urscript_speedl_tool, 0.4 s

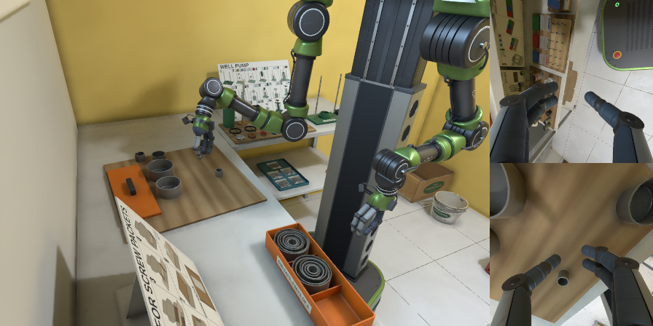R -136 572 1046, 0 100 0, 37 0 93, 31, tips 0 -25 145, 12 23 146, -12 23 146. L 397 671 749, -39 89 -23, 77 46 45, 40, tips 0 29 145, 12 -28 147, -12 -28 147. Base. Camera 1450, 2 51 86, 100 -4 0

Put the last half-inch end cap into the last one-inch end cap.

speedl(in_tool([-0.075, -0.028, -0.018, 0.00, 0.00, 0.08]), a=5) # right
rq_move(192) # right
set_thumb([0.000, 0.000, 0.000]) # right
set_index([0.000, 0.000, 0.000]) # right
set_middle([0.000, 0.000, 0.000]) # right
speedl(in_tool([0.000, 0.000, 0.000, 0.00, 0.00, 0.00]), a=5) # left
rq_move(175) # left
set_thumb([0.000, 0.000, 0.000]) # left
set_index([0.000, 0.000, 0.000]) # left
set_middle([0.000, 0.000, 0.000]) # left
set_base([0.000, 0.000, 0.000])
